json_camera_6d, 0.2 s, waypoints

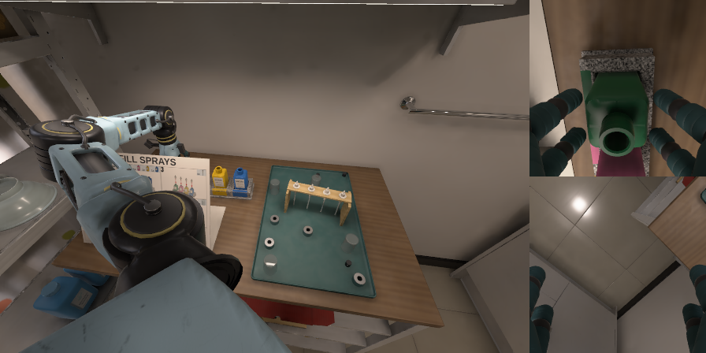R 505 157 202, 0 73 68, -58 -56 60, 112, tips 19 -66 131, 19 66 131, -19 66 131, -19 -66 131. L -328 -23 776, 0 74 68, 14 -67 73, 56, tips 19 36 131, 19 -36 131, -19 -36 131, -19 36 131. Base. Head 55 43. Camera 607, 0 -73 -68
{"right": {"position": [0.505, 0.157, 0.202], "rotation": [-0.818, 0.393, -0.421, -0.576, -0.558, 0.598], "gripper": 0.112, "thumb": [0.019, -0.066, 0.131], "index": [0.019, 0.066, 0.131], "middle": [-0.019, 0.066, 0.131], "ring": [-0.019, -0.066, 0.131]}, "left": {"position": [-0.328, -0.023, 0.776], "rotation": [-0.990, -0.097, 0.104, 0.143, -0.670, 0.729], "gripper": 0.056, "thumb": [0.019, 0.036, 0.131], "index": [0.019, -0.036, 0.131], "middle": [-0.019, -0.036, 0.131], "ring": [-0.019, 0.036, 0.131]}, "base": [0.000, 0.000, 0.000], "head": [0.957, 0.751]}

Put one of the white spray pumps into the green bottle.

{"right": {"position": [0.505, 0.157, 0.202], "rotation": [-0.818, 0.393, -0.421, -0.576, -0.557, 0.598], "gripper": 0.112, "thumb": [0.019, -0.066, 0.131], "index": [0.019, 0.066, 0.131], "middle": [-0.019, 0.066, 0.131], "ring": [-0.019, -0.066, 0.131]}, "left": {"position": [-0.328, -0.032, 0.768], "rotation": [-0.990, -0.098, 0.104, 0.142, -0.670, 0.729], "gripper": 0.056, "thumb": [0.018, 0.036, 0.131], "index": [0.019, -0.036, 0.131], "middle": [-0.019, -0.036, 0.131], "ring": [-0.019, 0.037, 0.131]}, "base": [0.000, 0.000, 0.000], "head": [0.958, 0.751]}
